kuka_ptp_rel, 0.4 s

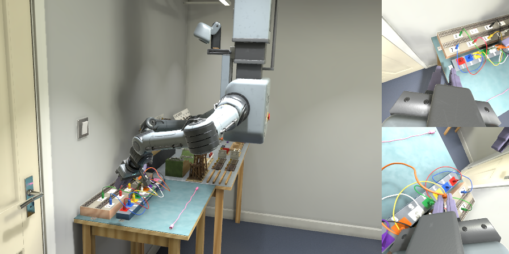R joints 54 18 -60 78 -70 -3 -30, 495 65 150, -9 68 -73, 34 71 62, 10. L joints 20 85 -38 123 -36 -13 84, 468 339 198, 56 -31 -77, -49 -87 0, 22. Torso joints 640. Base. Camera -160 1652 735, 24 -95 -20, -97 -25 3

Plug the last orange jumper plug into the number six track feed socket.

R: PTP_REL {A1 2.17, A2 -5.46, A3 5.64, A4 -13.63, A5 -0.06, A6 -6.58, A7 30.50}
R: GRIP(0.4)
